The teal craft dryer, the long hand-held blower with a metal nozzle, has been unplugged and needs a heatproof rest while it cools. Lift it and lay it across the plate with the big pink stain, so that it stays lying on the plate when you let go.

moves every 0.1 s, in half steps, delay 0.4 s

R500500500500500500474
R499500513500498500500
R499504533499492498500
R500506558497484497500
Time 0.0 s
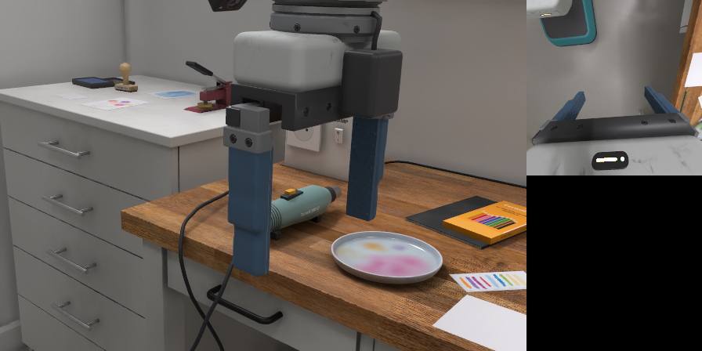C517 R508537338501600500564500577110e417464326

R501508580496474495500
R502508594497468493500
R500510600497464493500
R501510601497464493500
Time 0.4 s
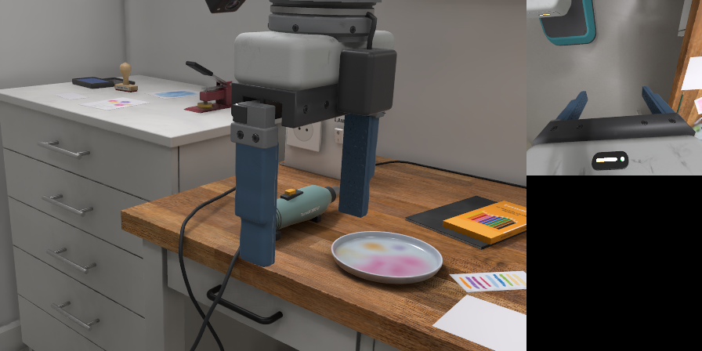C517 R508538342501600499561500579097e417464327

R500510604496464491500
R501510606498464490500
R501510606499462492500
R502510605501462491500
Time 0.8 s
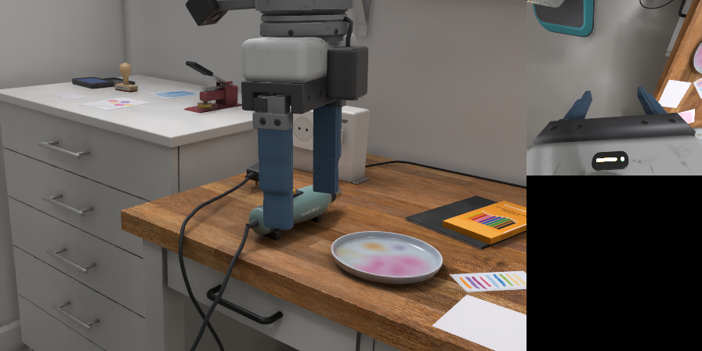C517 R509539362506600497542500591084e419465332

R502512603501464491500
R500510604501464491500
R501510606501462491500
R501510606502462490500
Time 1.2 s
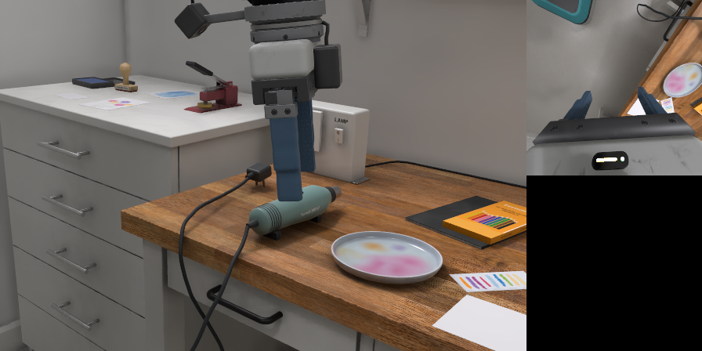C517 R509542384513599497516501599084e421467340

R501510606502464490500
R501510606503464492500
R501510608503464492500
R501510606505464491500
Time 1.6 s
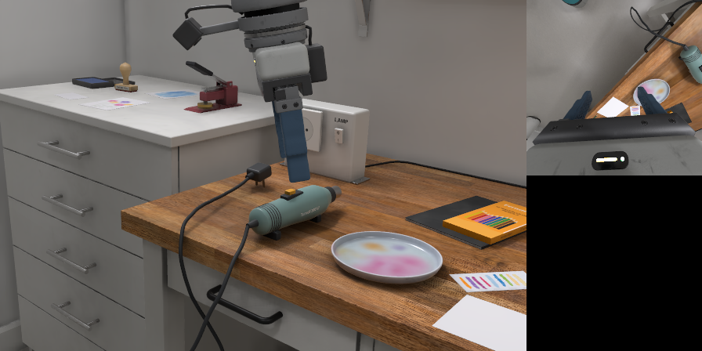C517 R509544405520598502490501599084e424470349

R501512606505462491500
R501514606505462491500
R503520607505464491500
R504528604508464492500
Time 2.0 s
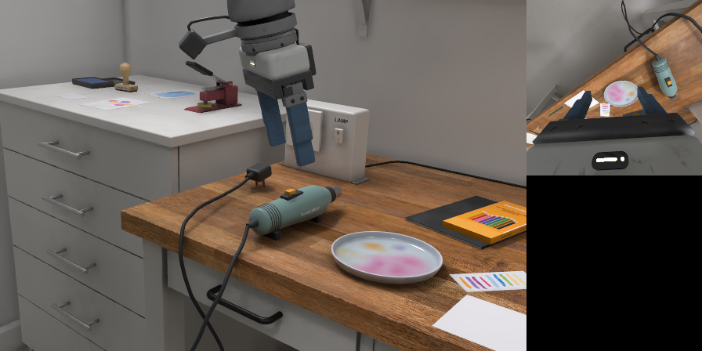C517 R509546428524597509465500594084e427476359

R506540599508464492500
R512552586507468495500
R514564570505476496500
R517564547505486496500
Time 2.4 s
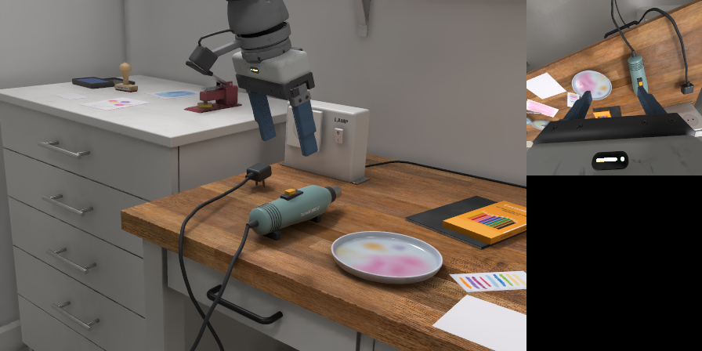C517 R510549450526595518441501581084e431484370

R513554527504494498500
R509532511502498499500
R506514504
hold
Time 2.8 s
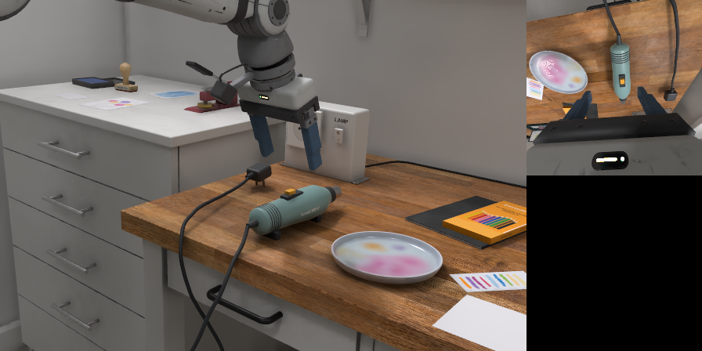C517 R512562467525593527425500567084e437497382

hold
R498502501
R500512511
R502528525
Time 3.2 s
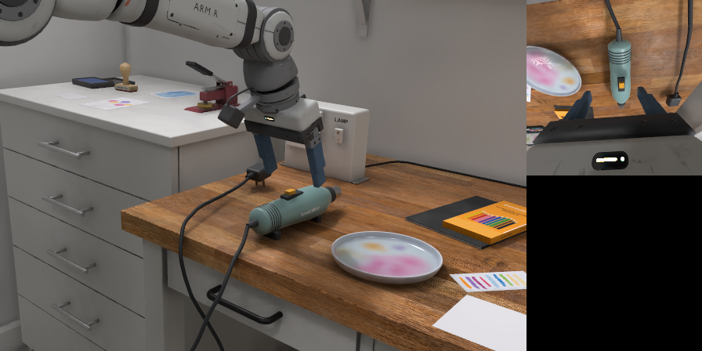C517 R514567469525593528425500566084e439500383

R506548534
R509560537
R512560530
R513554521
R510542513
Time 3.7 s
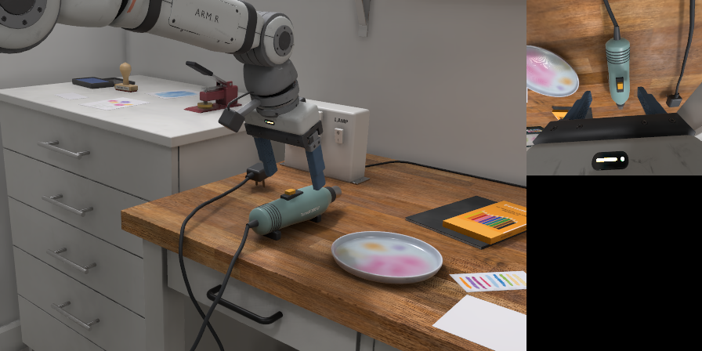C517 R514569471525593528425500566084e440503385

R508532510
R505516507
R503504501
hold
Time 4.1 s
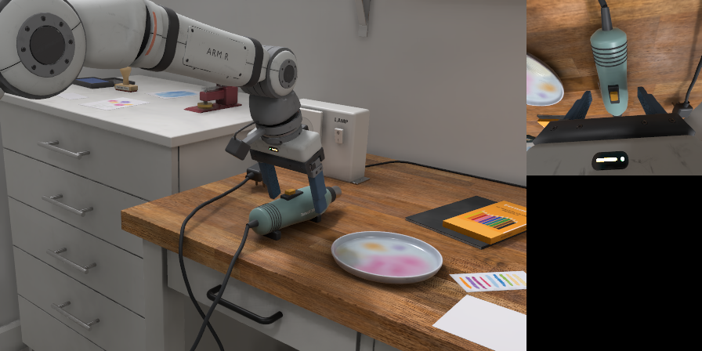C517 R516581478525593528425500566084e443513391

R500500500501500502460
R500500500501500502460
R500500500500500500460
R500498500500500500460
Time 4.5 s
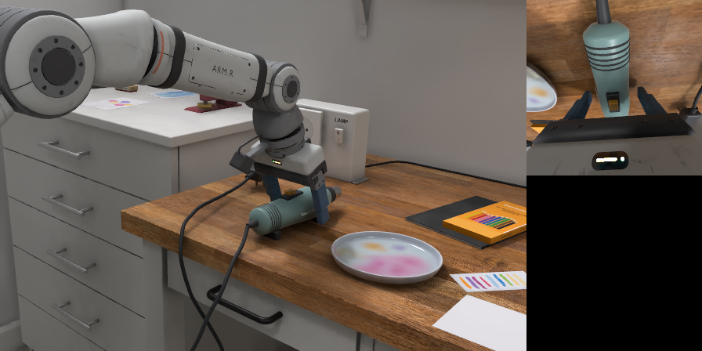C517 R517585479525593528425500566084e444517392

R500500500500500500460
R500500500500500500460
R499500498500500500490
R500500500500500500490
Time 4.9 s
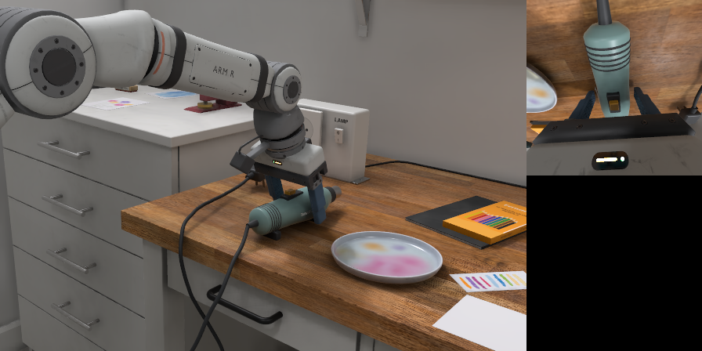C517 R517585479524593528425500566067e444517392

R500500500500500500490
hold
hold
hold
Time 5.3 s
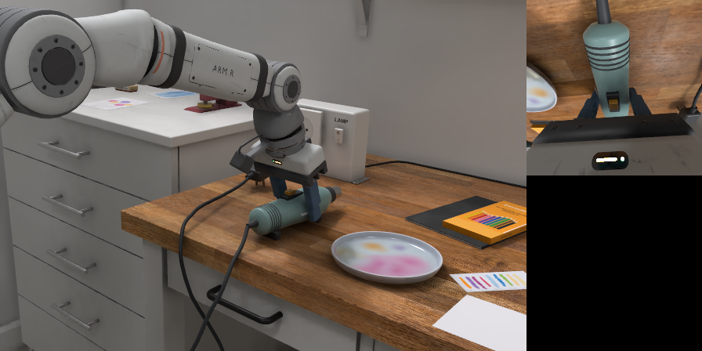C517 R517585479524593529425500566052e444517392

hold
R500488500
R503476497500502500500
R516460487500510500500
R533458471500518500500
R554468454500526500500
R570484439499534498500
R577492429499538498500
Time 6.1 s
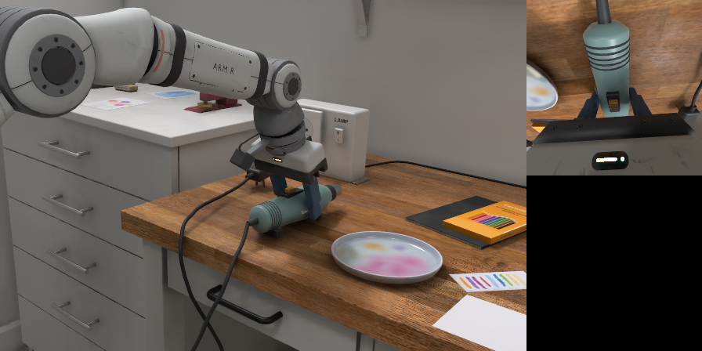C517 R518583479525593528426500567052e444516391

R573496426500536500500
R571496425500536500500
R567498427500536500500
R558498435497532499500
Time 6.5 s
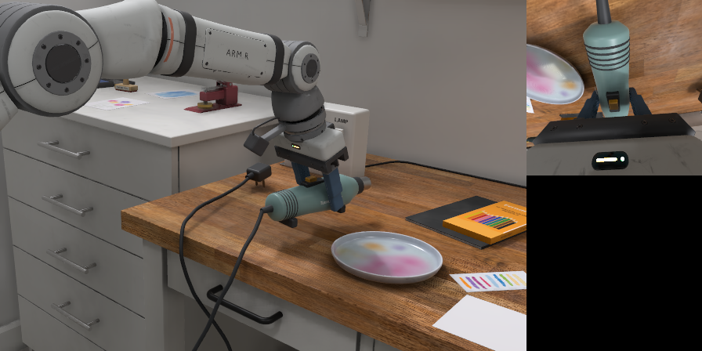C517 R528577470529593524438500578052e447516388

R548498443497526499500
R536498457500520500500
R526496468500514500500
R512498482
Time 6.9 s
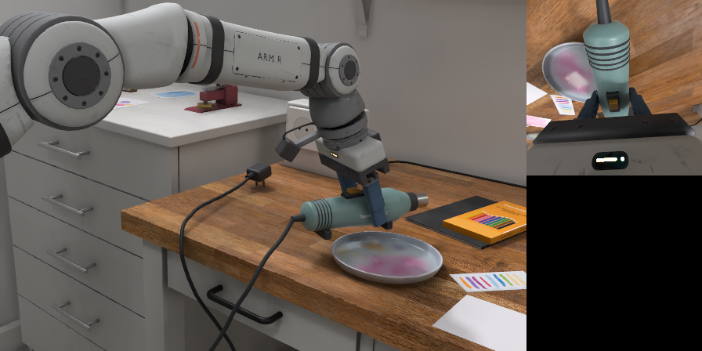C517 R544577453535593514463500593052e455519383

hold
R500498500
hold
hold
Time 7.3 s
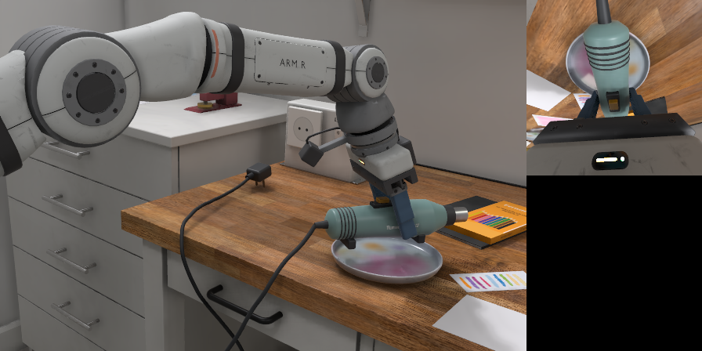C517 R551577445536593509475500597052e457521381

hold
hold
hold
hold
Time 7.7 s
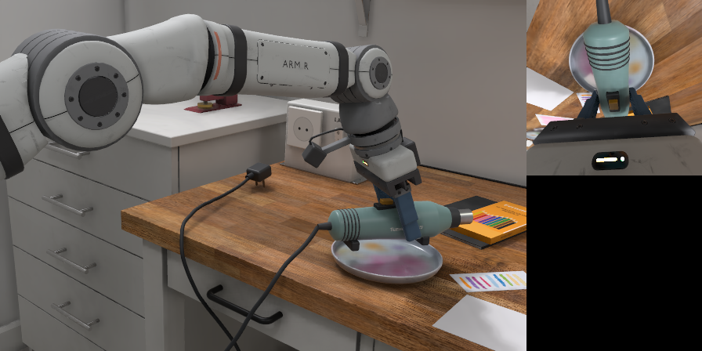C517 R551577445537593509476500597052e458521381

hold
R499510498501502502500
R498524496
R500530496
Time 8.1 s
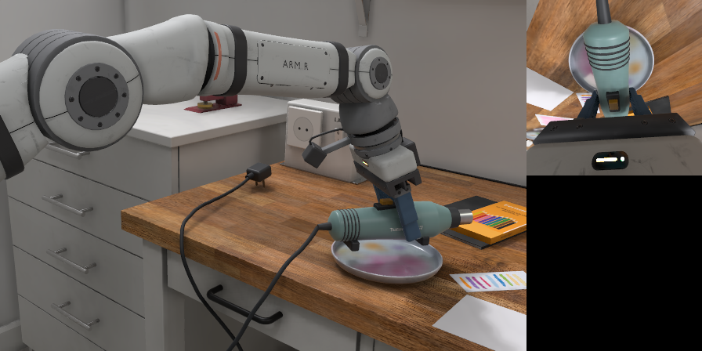C517 R551577445537593509476500597052e458521381

R499520498
hold
R498502501
hold
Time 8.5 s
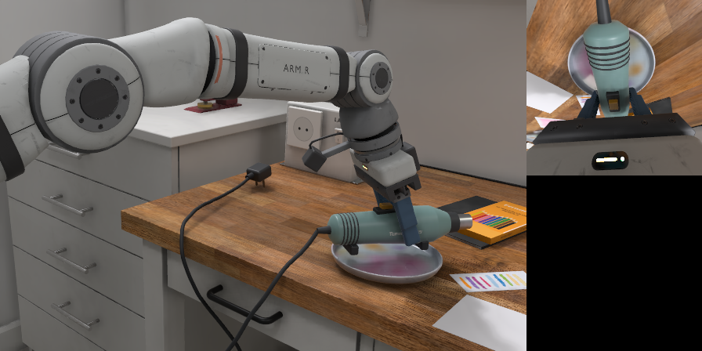C517 R551580444536593509477500597052e458522381

hold
hold
hold
hold
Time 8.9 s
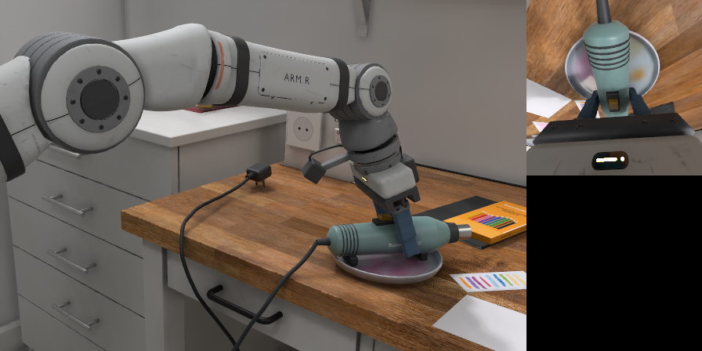C517 R551583444536593509477500597052e458522381

R500500500500500500532
hold
hold
hold
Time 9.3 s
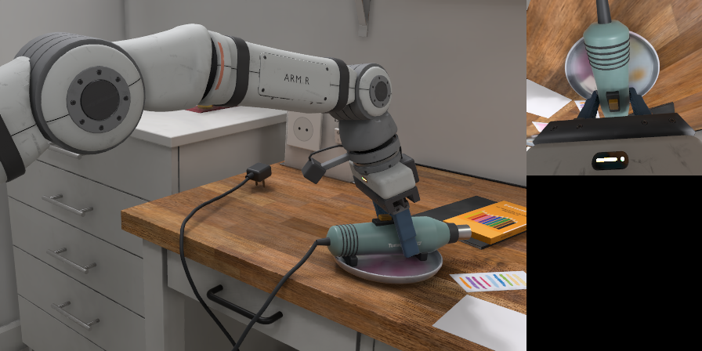C517 R551583444536593509477500597052e458522381

hold
hold
hold
R495486498
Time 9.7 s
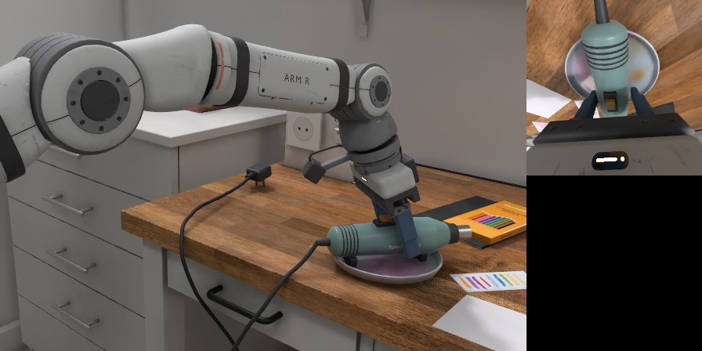C517 R551583444536593509477500597069e458522381

R488466496500500500526
R478438494
R469422493
R466412490
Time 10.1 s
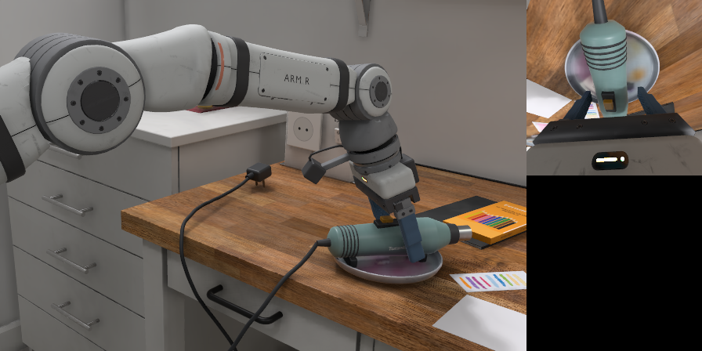C517 R551583444536593509477500597084e458522381

R466412490
R471424493
R477442497
R487468499
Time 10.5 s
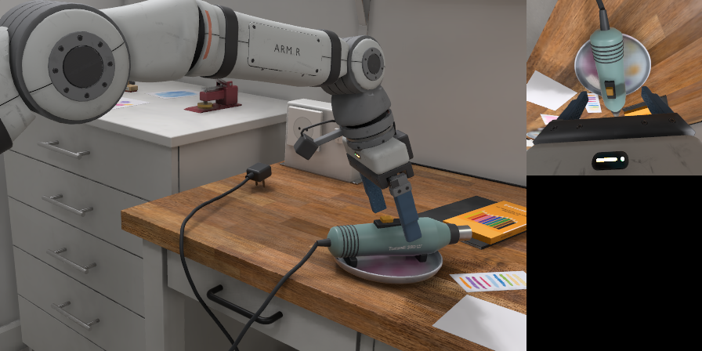C517 R547572443536593509477500597103e455513379

R496488500
hold
hold
hold
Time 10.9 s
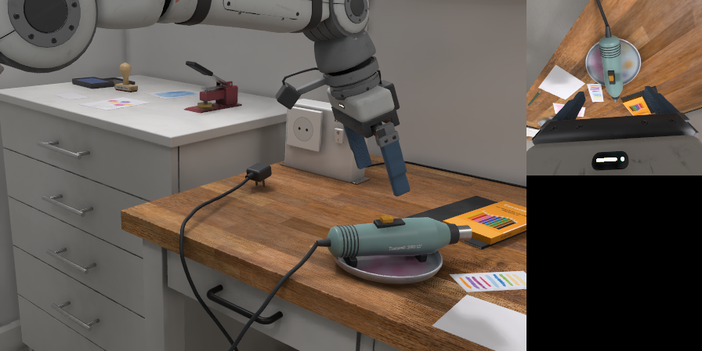C517 R541557442536593509477500597110e449504376

hold
hold
hold
hold
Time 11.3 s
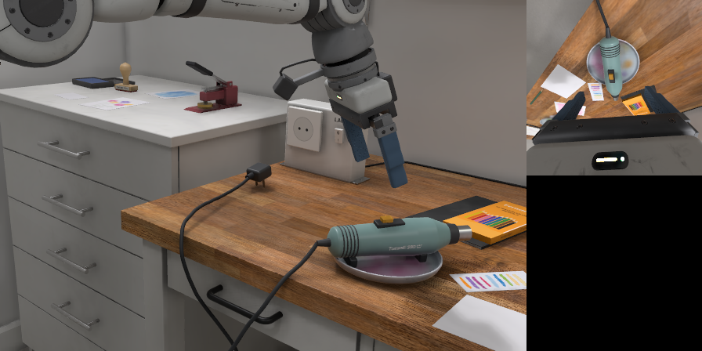C517 R540555442536593509477500597110e449503376

hold
hold
hold
hold
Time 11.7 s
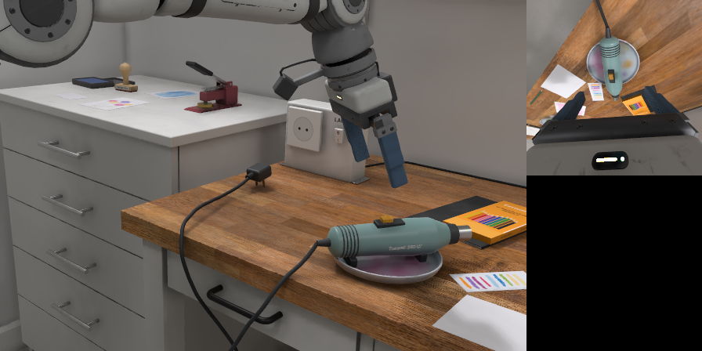C517 R540555442536593509477500597110e449503376

hold
hold
hold
hold
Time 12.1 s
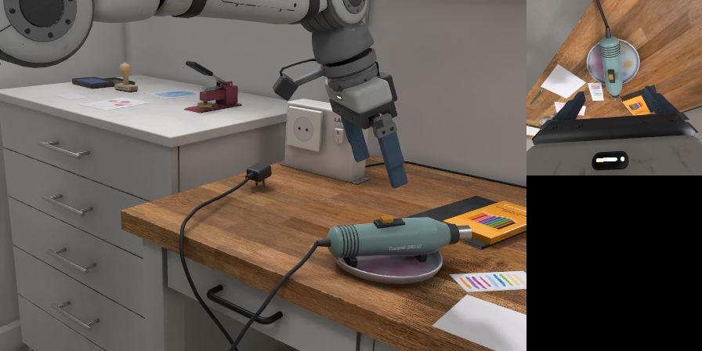C517 R540555442536593509477500597110e449503376

done
